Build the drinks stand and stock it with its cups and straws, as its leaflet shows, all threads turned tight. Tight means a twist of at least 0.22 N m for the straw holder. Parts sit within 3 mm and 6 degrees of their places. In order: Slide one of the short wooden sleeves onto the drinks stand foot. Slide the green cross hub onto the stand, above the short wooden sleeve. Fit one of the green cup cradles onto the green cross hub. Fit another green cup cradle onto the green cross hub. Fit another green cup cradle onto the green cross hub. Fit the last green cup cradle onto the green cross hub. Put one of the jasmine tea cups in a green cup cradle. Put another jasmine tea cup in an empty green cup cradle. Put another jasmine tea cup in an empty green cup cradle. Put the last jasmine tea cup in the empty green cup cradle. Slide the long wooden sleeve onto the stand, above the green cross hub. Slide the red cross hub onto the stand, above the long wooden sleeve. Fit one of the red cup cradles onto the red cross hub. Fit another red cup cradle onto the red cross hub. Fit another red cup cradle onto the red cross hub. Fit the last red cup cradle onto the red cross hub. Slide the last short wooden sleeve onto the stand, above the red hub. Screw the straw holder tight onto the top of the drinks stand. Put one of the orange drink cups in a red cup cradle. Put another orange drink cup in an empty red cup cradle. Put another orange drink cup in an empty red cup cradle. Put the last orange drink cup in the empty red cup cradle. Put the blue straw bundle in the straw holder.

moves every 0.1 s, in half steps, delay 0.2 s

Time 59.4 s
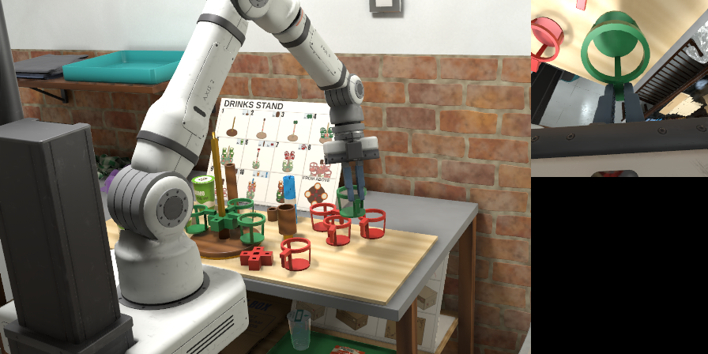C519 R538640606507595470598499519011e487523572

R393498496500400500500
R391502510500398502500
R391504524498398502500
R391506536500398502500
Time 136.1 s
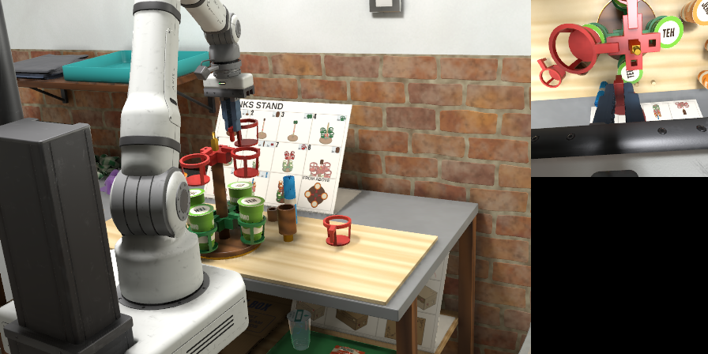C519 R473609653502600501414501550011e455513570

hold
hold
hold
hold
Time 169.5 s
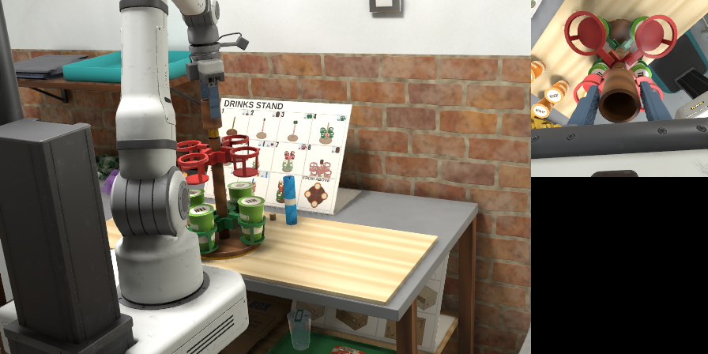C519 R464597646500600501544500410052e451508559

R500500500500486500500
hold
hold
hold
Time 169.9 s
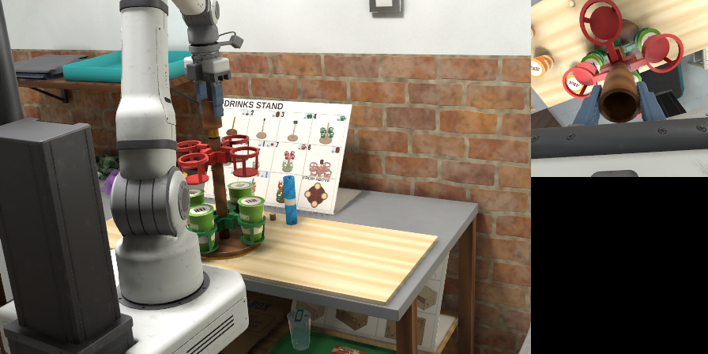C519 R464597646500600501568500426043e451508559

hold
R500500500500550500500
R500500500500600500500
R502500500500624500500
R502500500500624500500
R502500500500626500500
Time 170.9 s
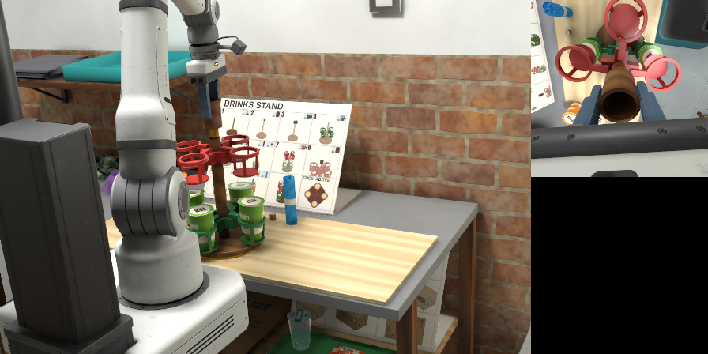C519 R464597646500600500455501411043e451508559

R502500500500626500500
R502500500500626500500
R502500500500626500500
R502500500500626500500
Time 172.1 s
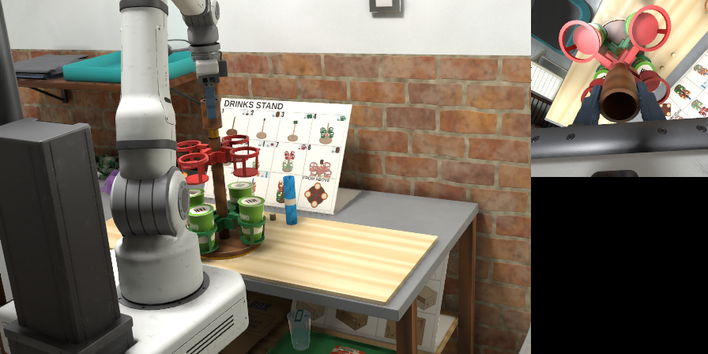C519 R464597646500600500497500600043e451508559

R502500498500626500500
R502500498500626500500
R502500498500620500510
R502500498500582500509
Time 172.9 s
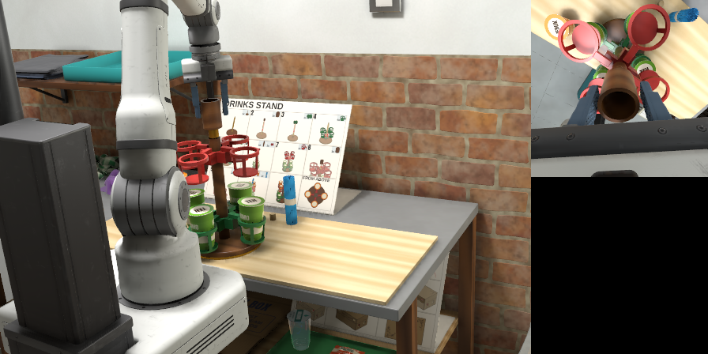C519 R464597646500600501599500514052e451508559

R500500500500376498500
R500500500500374500500
R500500500498374500500
R500500500500374500500
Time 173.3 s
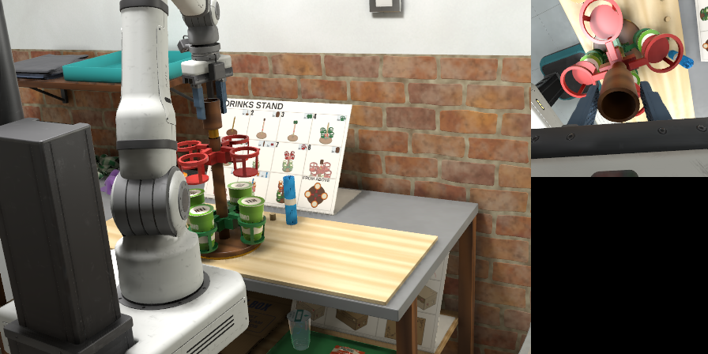C519 R464597646501600501565499576052e451508559

R500498500500376500500
R500498500500376500500
R500500500500374500500
R500500500500374500500
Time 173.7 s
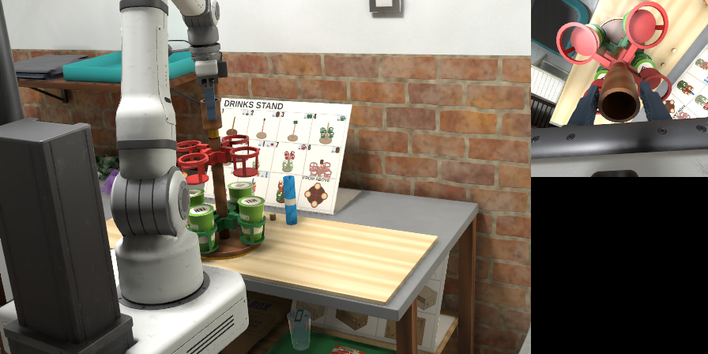C519 R464597646500600501482499598052e451508559

R500500498500374500500
R500500498500374500500
R500500500500376500500
R500500500500376498500
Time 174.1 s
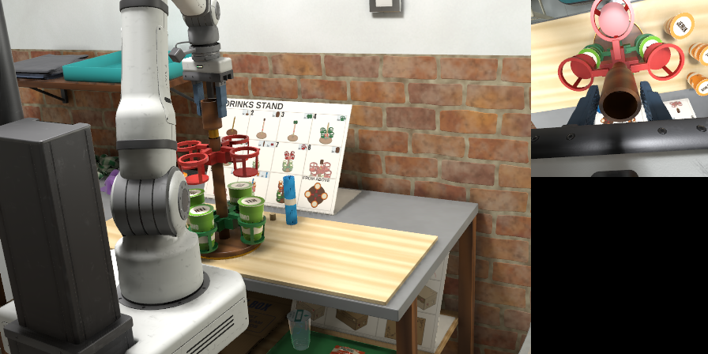C519 R464597646500600501413500548052e451508559

R500500500500374498500
R500498500500374500500
R500498500500374500500
R500500500500376500500
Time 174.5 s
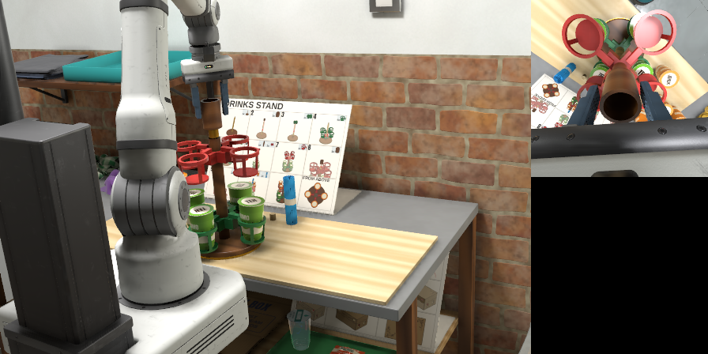C519 R464597646500600501407501463052e451508559

R498500500500376500500
R500500500500374500500
R500500500500374498500
R500500500500374498500
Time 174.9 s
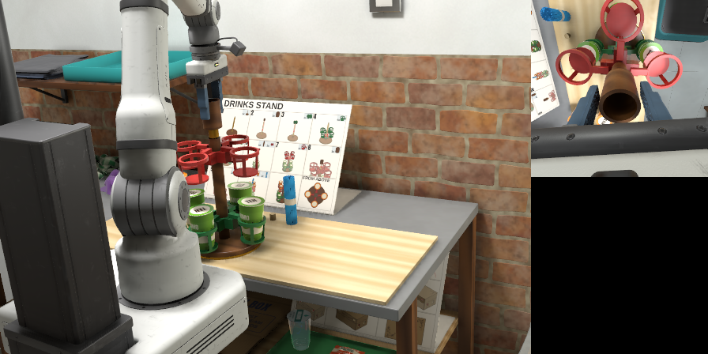C519 R464597646500600501469500405052e451508559

R500498500500382500487
R500500500500418500500
R500500500500458500500
hold
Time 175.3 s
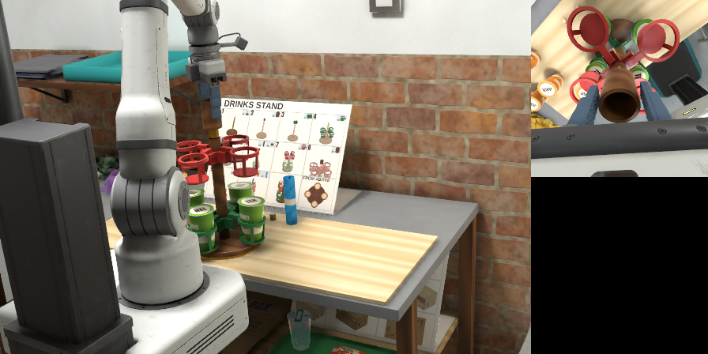C519 R464597646500600500552500415052e451508559

hold
hold
hold
hold
hold
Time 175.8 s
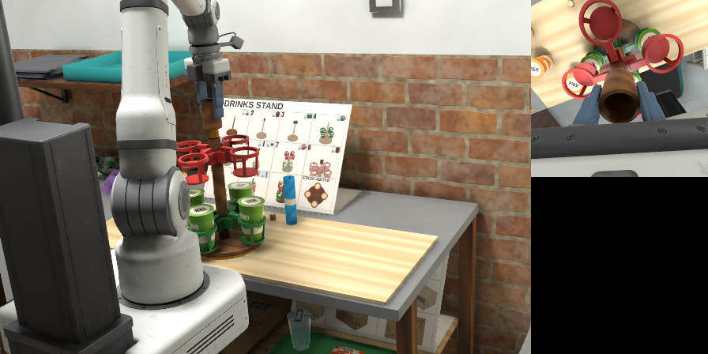C519 R464597646500600500567500426043e451508559

hold
R500498498
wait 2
R500498498500548500500
R500498498500598500500
R500498498500624500500
R500498500500626500500
R500498500500626500500
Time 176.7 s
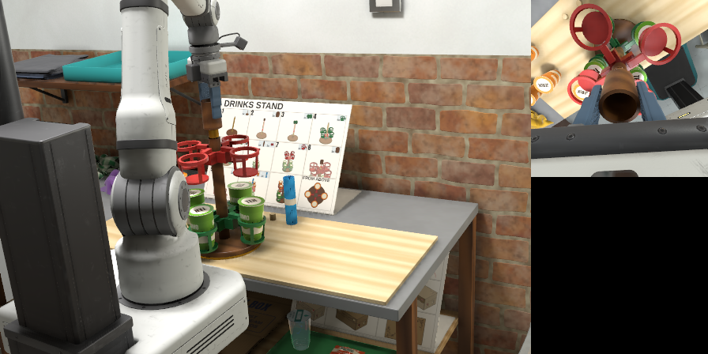C519 R464597646500600500540500409043e451508559

R500498500500626500500
R500498500500626500500
R500498500500626500500
R500498500502624500500
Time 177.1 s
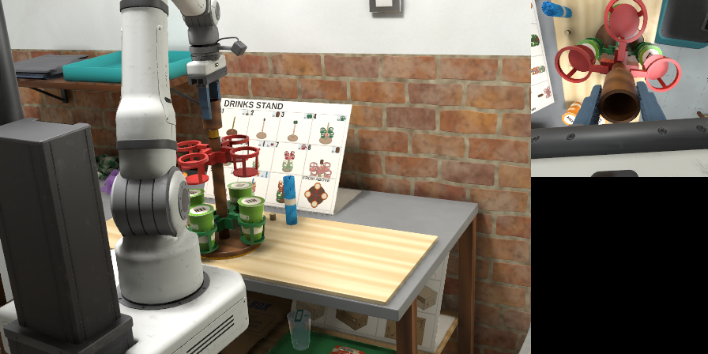C519 R464597646500600500455500411043e451508559

R500498500502624500500
R500498500500626500500
R500498500500626500500
R500498500500626500500
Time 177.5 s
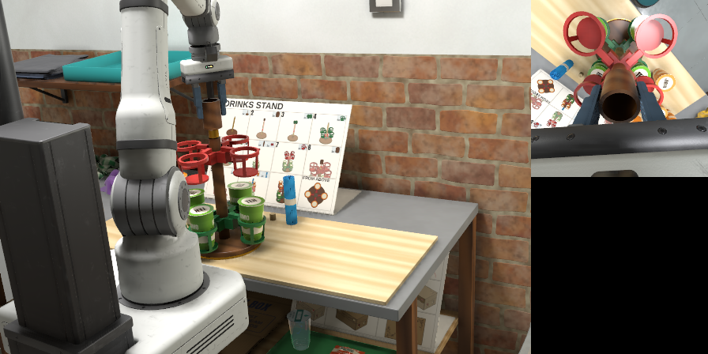C519 R464597646500600501403500477043e451508559

R500498500500626500500
R502498500500626500500
R502498500500626500500
R502498500500626500500
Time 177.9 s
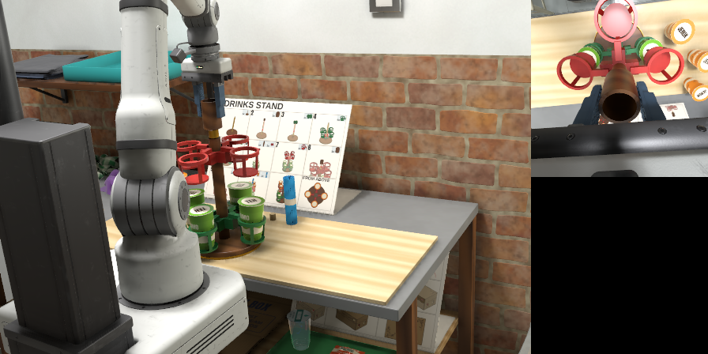C519 R464598646500600501421500561043e451508559

R502498500500626500500
R502498500500626500500
R502498498500626500500
R502498498500626500500
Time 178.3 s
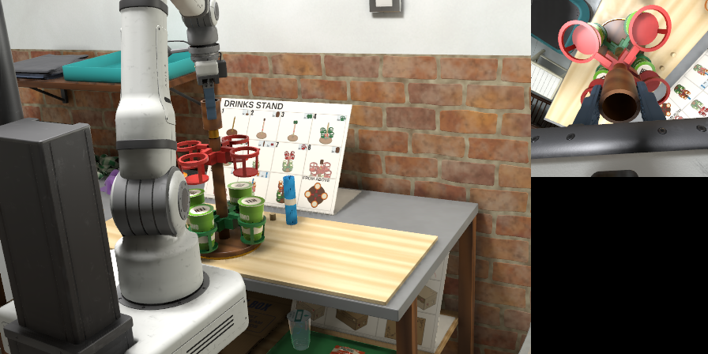C519 R464598646500600501497499600043e451508559

R502498498500626500500
R502498498500626500500
R500498498500618500510
R500498498500580500509
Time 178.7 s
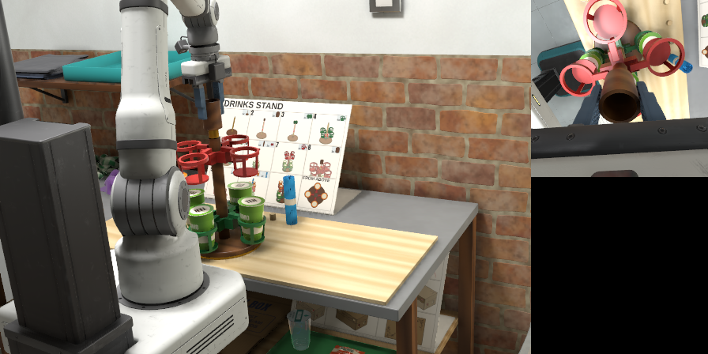C519 R464598646500600500576500565043e451508559

R500498498500530500500
R500500498500464500500
R500500500500410500500
R500500500500380500500
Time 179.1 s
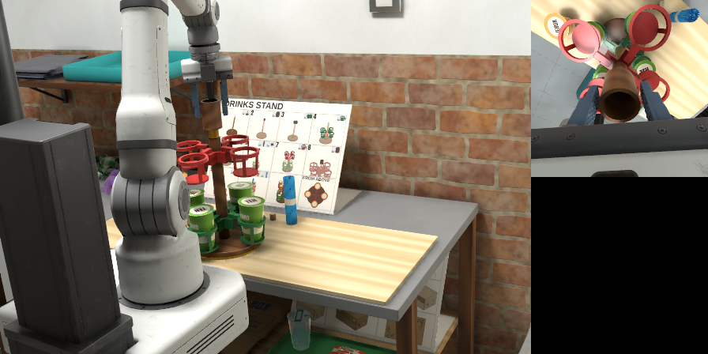C519 R464597646500600500599500515052e451508559

R500500500500374500500
R500500498500374500500
R500500500500374500500
R500500500500374500500
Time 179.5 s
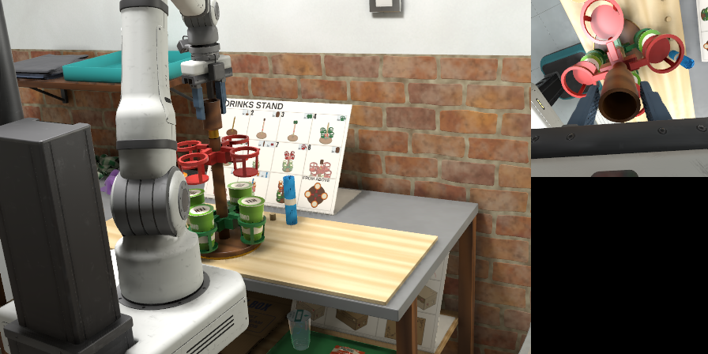C519 R464597646500600500564499577052e451508559

R500500500500374500500
R500500500500376500500
R500498500500376500500
R500498500500374500500
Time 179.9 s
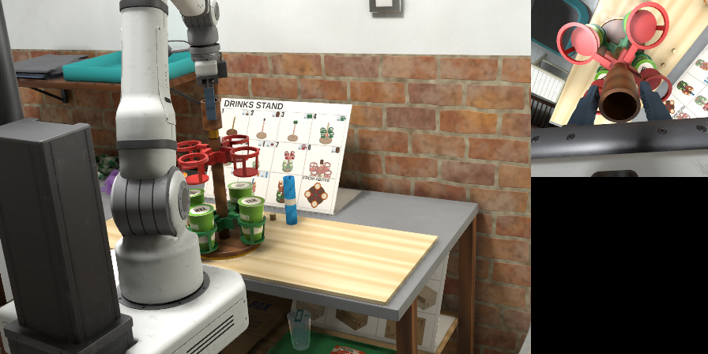C519 R464598646500600501481499598052e451508559

R500500500500374500500
R500500498500374500500
R500500498500376500500
R500500500500376498500
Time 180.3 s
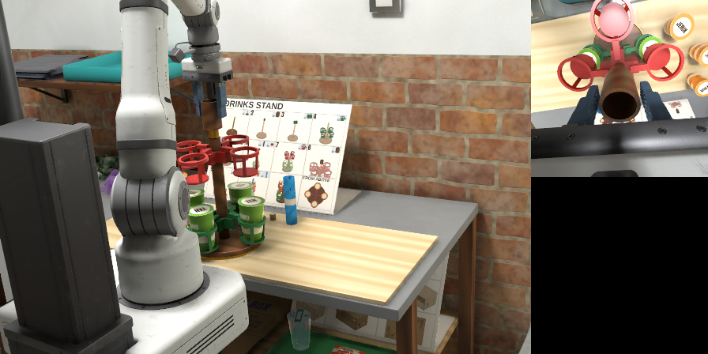C519 R464597646500600501412499548052e451508559

R500500500500374498500
R500500500500374500500
R500498500500374500500
R500500500500376500500
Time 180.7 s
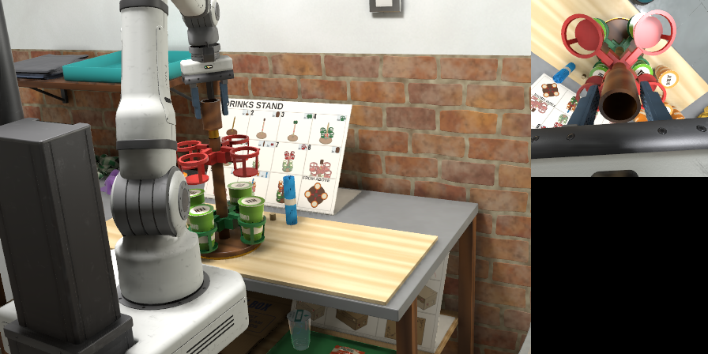C519 R464598646500600501407501463052e451508559

R500500500500376498500
R500500500500374500500
R500498500500374500500
R500500500500374500500
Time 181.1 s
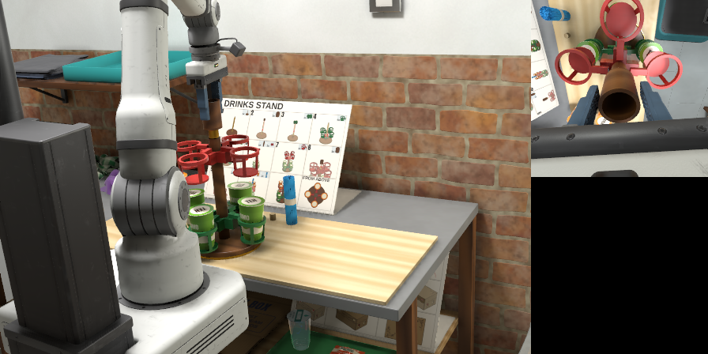C519 R464598646500600501469501405052e451508559

R500500500500382500487
R500500500500418500500
R500498500500458500500
hold
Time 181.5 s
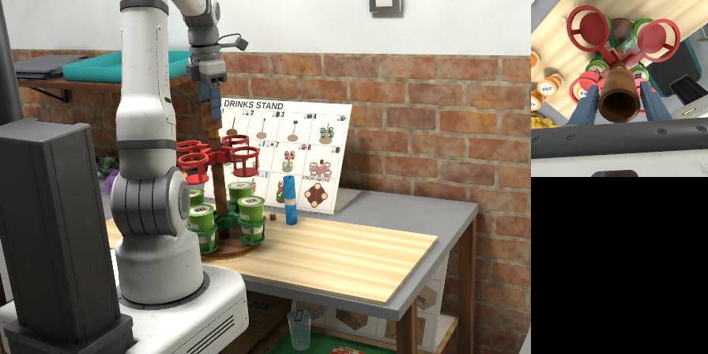C519 R464598646500600500553500415052e451508559

hold
hold
hold
hold
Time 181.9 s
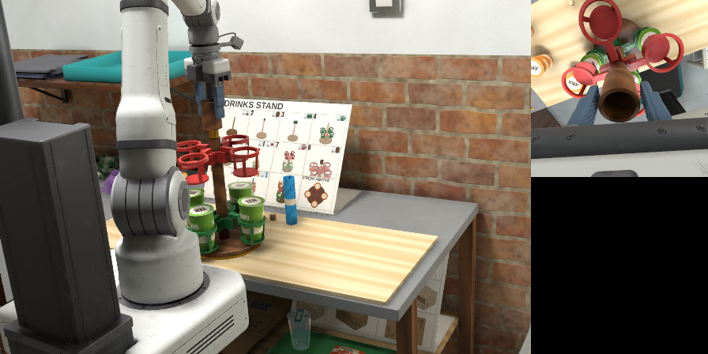C519 R464597646500600500568500426051e451508559

hold
R500500500500548500500
R500500500502598500500
R500500500502624500500
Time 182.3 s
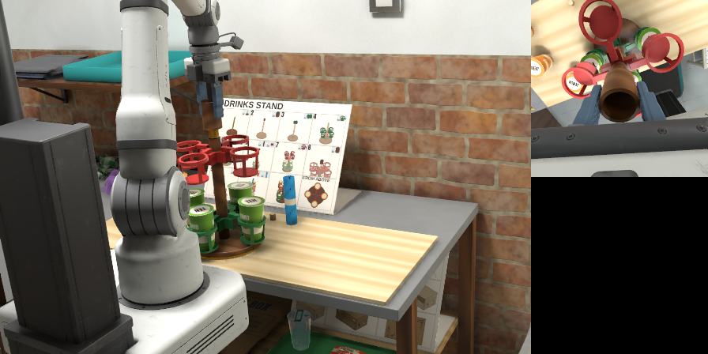C519 R464597646500600500566500425043e451508559

R500500500500626500500
R500500500500626500500
R500500500502626500500
R500500500502626500500
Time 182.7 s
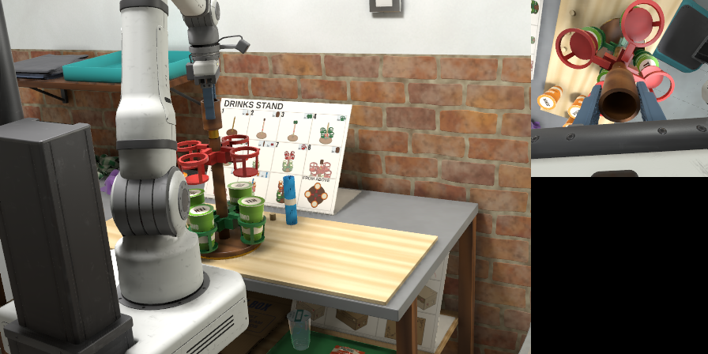C519 R464597646500600501487501401043e451508559

R502500500502626500500
R502500500502626500500
R502500500502626500500
R502500500502626500500
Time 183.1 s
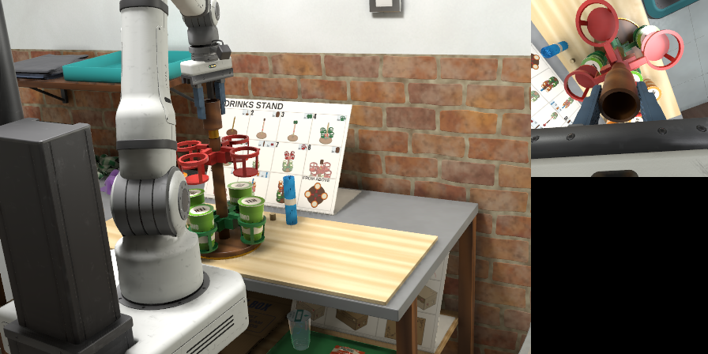C519 R464597646500600501415501447043e451508559

R502500500502626500500
R502500500502626500500
R502500500502626500500
R502500498502626500500
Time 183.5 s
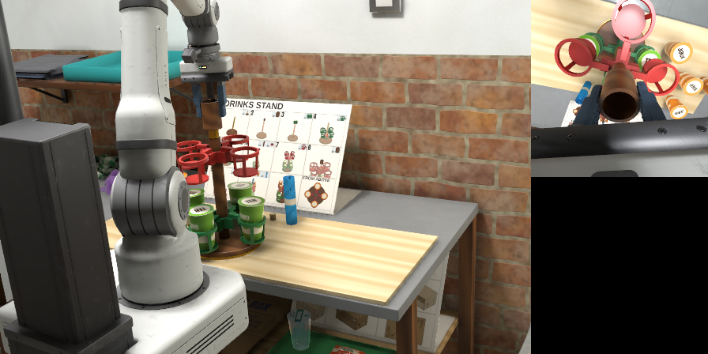C519 R464598646500600501405500532043e451508559

R502500498502626500500
R502500498502626500500
R502500498502626502500
R502500498502626502500
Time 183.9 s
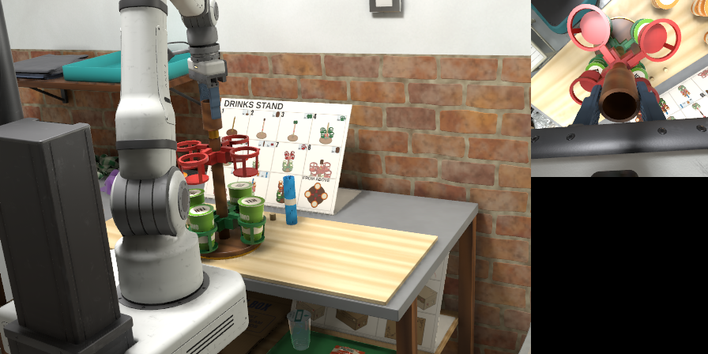C519 R464598646501600501465500594043e451508559

R502500498502626500500
R500500498502626500500
R500500498502626500500
R500500498502626500500
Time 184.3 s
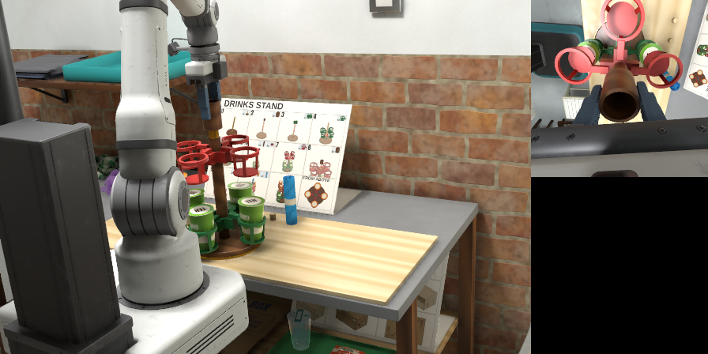C519 R464598646501600500550499586043e451508559

R500500498502618500510
R500500498500580500509
R500500498500530500500
R500500500502464500500
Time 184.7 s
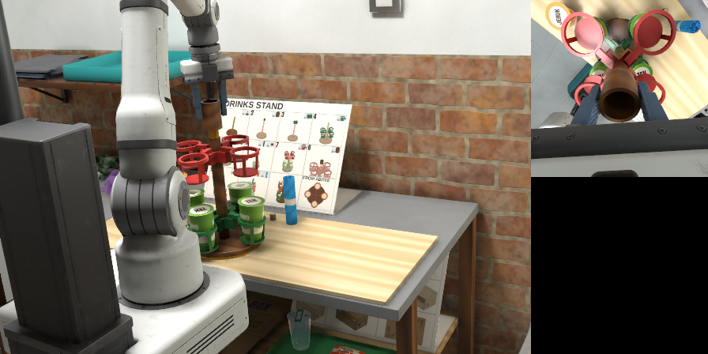C519 R464598646500600500598500520051e451508559

R500500502502410500500
R500498500500382500500
R500500500500376498500
R500500500500376500500
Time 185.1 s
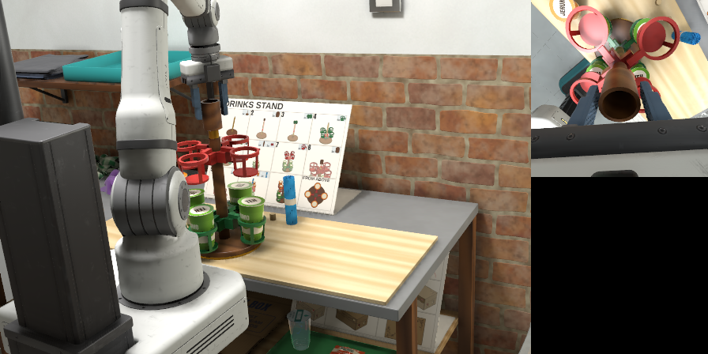C519 R464598646500600501586499551052e451508559

R500500500500376500500
R500500500500378500500
R500500500500378498500
R500498500500378498500
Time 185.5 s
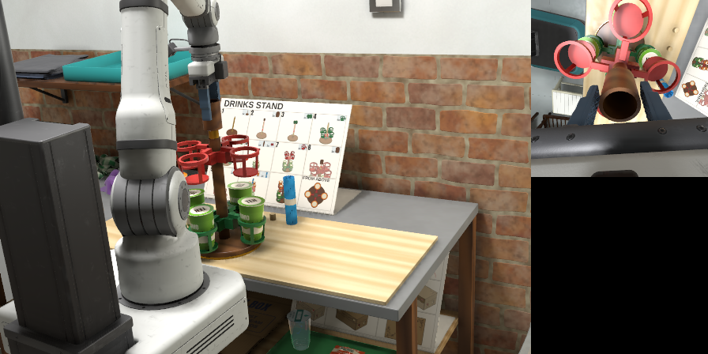C519 R464598646500600501516499599052e451508559

R500498500500376500500
R500500500498376500500
R500500500498376500500
R500500500500376498500
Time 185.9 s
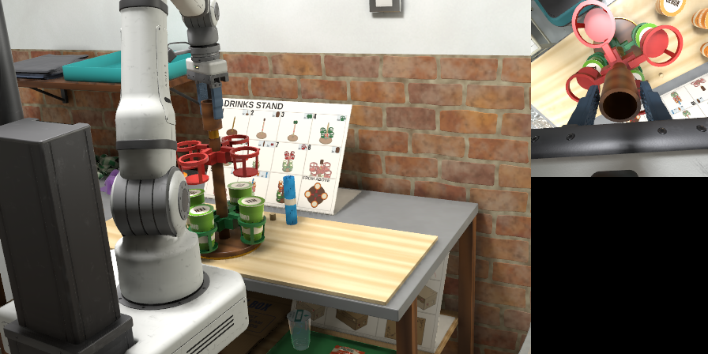C519 R464598646500600501436499576052e451508559

R500500500500378500500
R500500498500378500500
R500500500500378500500
R500500500500376498500
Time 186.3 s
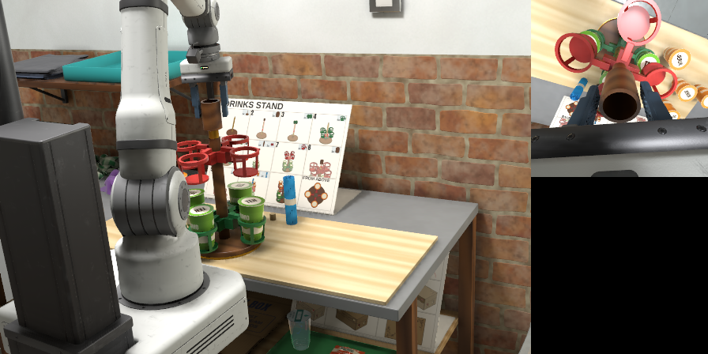C519 R464598646500600501400500501052e451508559

R500498500500376498500
R500498500500376500500
R500500500500378500500
R500500500500378498500
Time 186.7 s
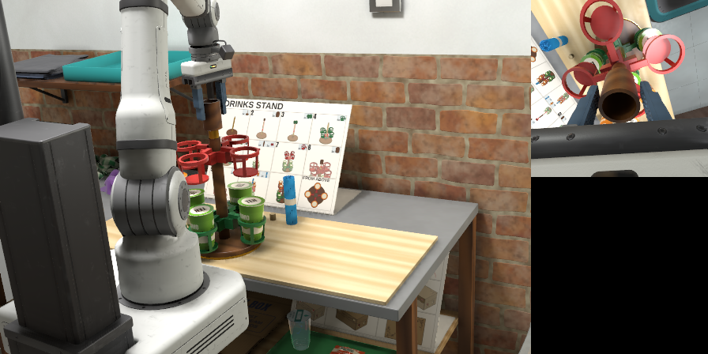C519 R464598646500600501435501424052e451508559

R500500500500376498500
R500500500500376500500
R500500498500376500500
R500500498500378498500
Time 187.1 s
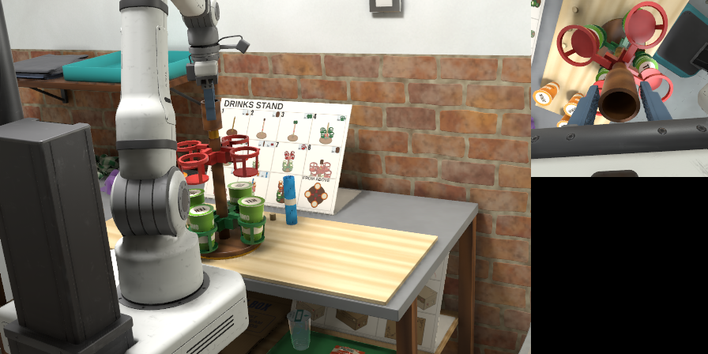C519 R464598646500600501516501401052e451508559

R500498500500384498483
R500500500500420500500
R500500500500458500500
hold
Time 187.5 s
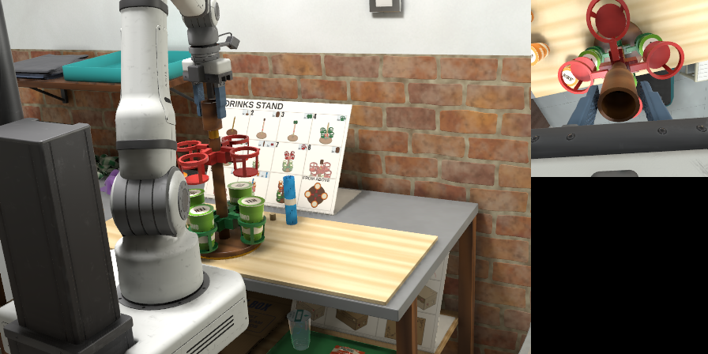C519 R464598646500600501583500444052e451508559

hold
hold
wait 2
R500498498500544500500
R500498498500588500500
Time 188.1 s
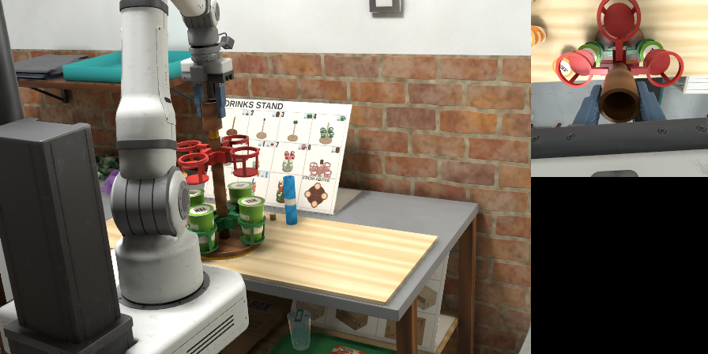C519 R464598646500600501589500453043e451508559

R500498498500612500500
R500498498500612500500
R500498498500612502500
R500498498500612502500
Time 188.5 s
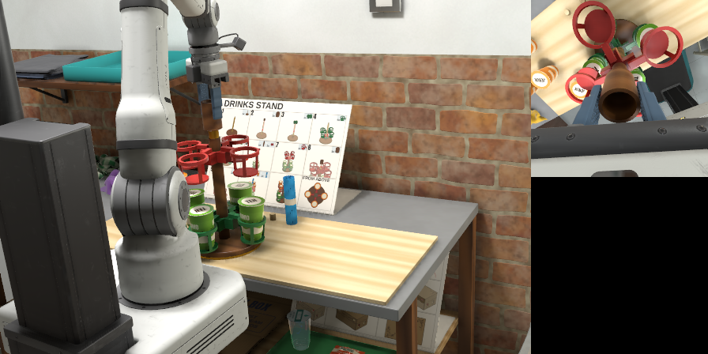C519 R464598646500600501548501412043e451508559

R500498498500612502500
R500498498500612502500
R500498498500612502500
R500498500502612502500
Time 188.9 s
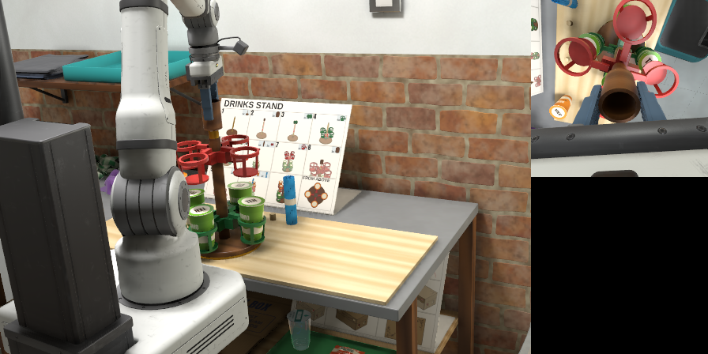C519 R464598646501600501472501404043e451508559

R500498500502612502500
R500498500502614500500
R500498500502614500500
R500498500502612500500
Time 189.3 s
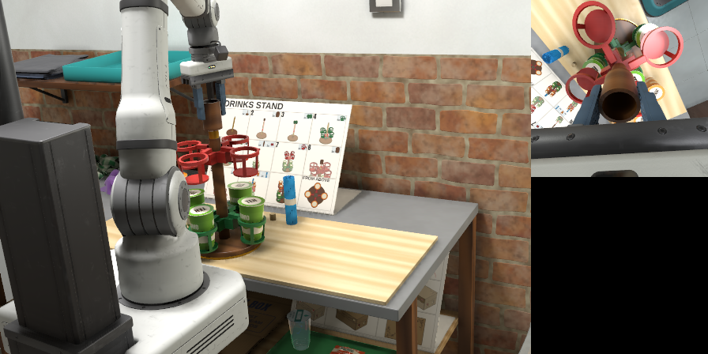C519 R464598646500600500412501452043e451508559

R500498500502612500500
R500498500502612500500
R500498500502612500500
R500498500502610500500
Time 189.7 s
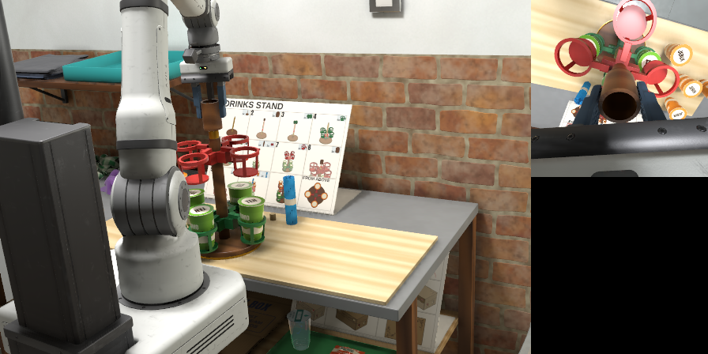C519 R464598646500600500404500529043e451508559

R500498500502600500500
R502498500502586500500
R502498500502574500500
R502498500502564500500
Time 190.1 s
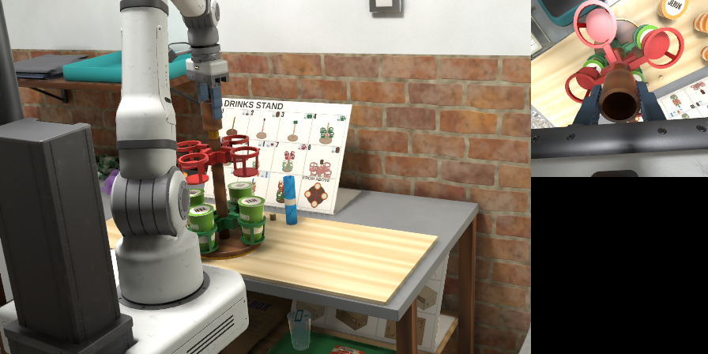C519 R464598646500600500448500586043e451508559

R502498498502554500500
R502498498502548500500
R502496498502542500500
R502496498502538500500
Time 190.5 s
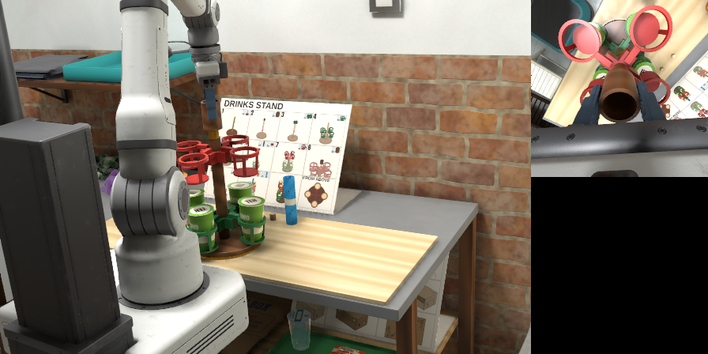C519 R464598646500600500488500599043e451508559

R502496498502532500500
R502496498502528500500
R502496498502520498500
R500496498500512498500
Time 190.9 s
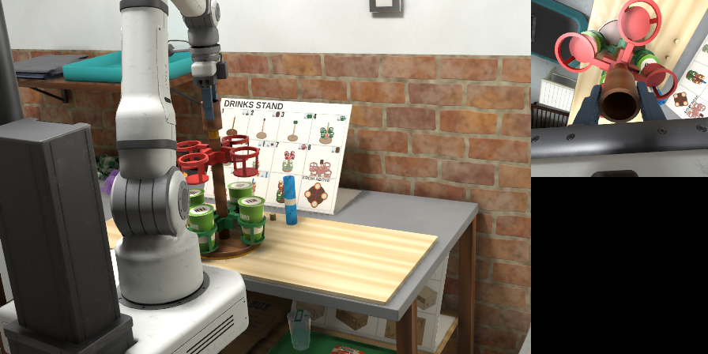C519 R464598646500600500512500599043e451508559

R500498498500508500500
R500498498500508500500
R500498498500508500500
R500498498500508500500
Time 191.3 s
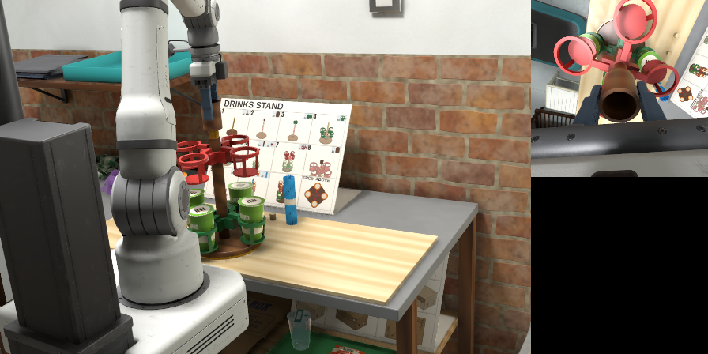C519 R464598646500600501519499598043e451508559

hold
hold
R500498498500504500512
hold
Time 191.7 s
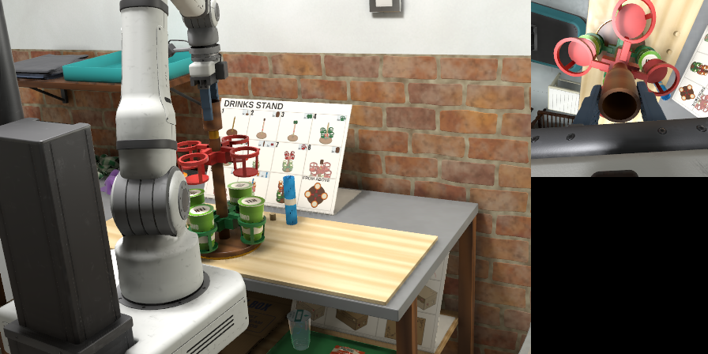C519 R464598646500600501521499598043e451508559

R500496500
hold
hold
R500494498
